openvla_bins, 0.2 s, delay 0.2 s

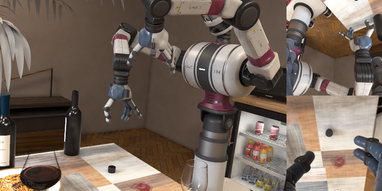R -106 95 1245, -10 98 18, 79 -4 61, 67, tips 0 -43 145, 23 41 147, 0 41 147, -23 99 132. L 29 -108 1024, -3 68 74, -99 -11 6, 126, tips 0 76 145, 23 -74 147, 0 -74 147, -23 -74 147. Camera 540, 10 -98 -17

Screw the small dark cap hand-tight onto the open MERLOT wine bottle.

128 146 123 130 104 124 135 128 128 128 128 128 128 128 128 128 128 128 129 129 130 124 140 118 127 255 128 128 128 128 128 128 128 128 128 128 128 128
